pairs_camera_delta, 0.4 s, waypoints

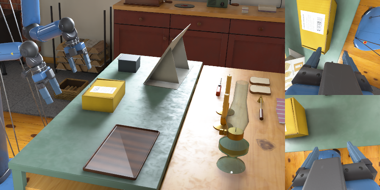R -386 5 1720, 39 87 30, -17 39 -91, 94. L -303 -134 1978, 28 91 32, -94 19 30, 71. Base. Camera 819, 3 -92 -40

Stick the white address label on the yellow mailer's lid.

R: position x=+1 y=+1 z=+0 rotation rx=+0.0 ry=-0.3 rz=+0.0 | L: position x=-26 y=-19 z=+22 rotation rx=+0.2 ry=-0.2 rz=+0.0 grip=+23 | base forward=+0 left=+0 turn_left=+0.0
